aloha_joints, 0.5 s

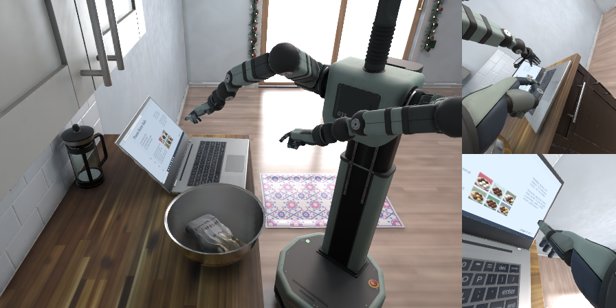R joints 121 -17 -60 127 -22 9 67, 372 -489 90, 8 -5 -100, 14 -99 6, 0, tips 54 81 67, 19 68 88, 4 71 93, -12 66 89. L joints 118 24 63 136 11 18 -67, 314 -94 133, 6 -33 -94, -18 93 -33, 0, tips 27 -66 79, 24 -92 102, 4 -34 54, -8 -31 49. Torso joints 776. Camera 1113 426 734, -59 -59 -55, -71 70 0
[2.056, 0.425, 1.100, 2.369, 0.196, 0.319, -1.176, 0.00, 0.027, -0.066, 0.079, 0.024, -0.092, 0.102, 0.004, -0.034, 0.054, -0.008, -0.031, 0.049, 2.104, -0.304, -1.055, 2.222, -0.387, 0.156, 1.161, 0.00, 0.054, 0.081, 0.067, 0.019, 0.068, 0.088, 0.004, 0.071, 0.093, -0.012, 0.066, 0.089, 0.776]

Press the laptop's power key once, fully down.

[2.053, 0.424, 1.099, 2.368, 0.194, 0.321, -1.179, 0.00, 0.027, -0.066, 0.079, 0.024, -0.092, 0.102, 0.004, -0.034, 0.054, -0.008, -0.031, 0.049, 2.093, -0.335, -0.990, 2.236, -0.299, 0.149, 1.148, 0.00, 0.054, 0.080, 0.067, 0.020, 0.068, 0.088, 0.004, 0.071, 0.093, -0.012, 0.066, 0.089, 0.777]
